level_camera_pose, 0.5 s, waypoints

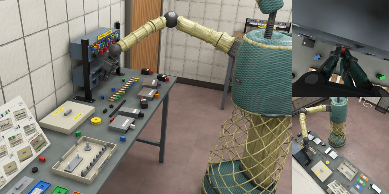R -262 855 1908, -35 93 13, 35 0 94, 11. Base. Camera 1851, 2 46 89, 100 -4 0
R435714727465593513535500594011 B500500500

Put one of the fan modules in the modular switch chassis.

R430714728464592513534500594000 B501500500
